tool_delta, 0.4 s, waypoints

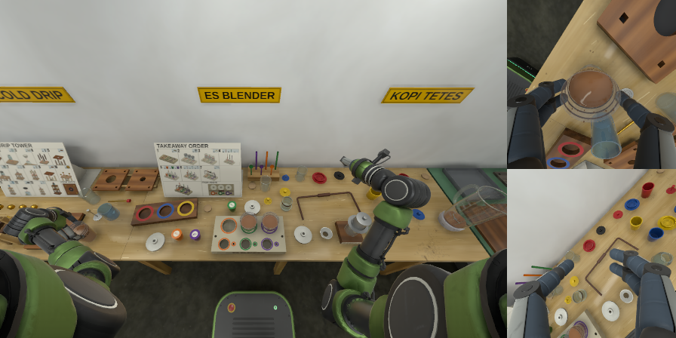R 366 532 418, 25 73 63, 76 25 -60, 52, tips 0 -35 145, 12 34 146, -12 34 146. L -770 805 297, 0 100 0, -58 0 82, 68, tips 0 43 146, 12 -42 147, -12 -42 147. Base. Head 0 52. Camera 896, 0 78 62, 100 0 0

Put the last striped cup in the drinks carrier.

Rt500501500i500500500m500500500 L500500489500500500482t500490499i500509499m500510499
